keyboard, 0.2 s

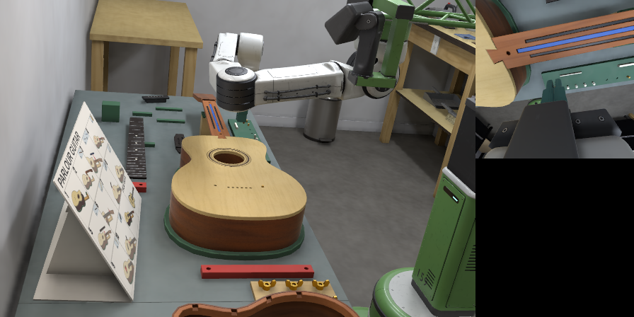R 88 625 1692, 0 100 0, -17 0 99, 4. Base. Camera 1624, 5 41 91, 99 -12 0

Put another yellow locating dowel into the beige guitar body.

> a9 r7 s53 x4
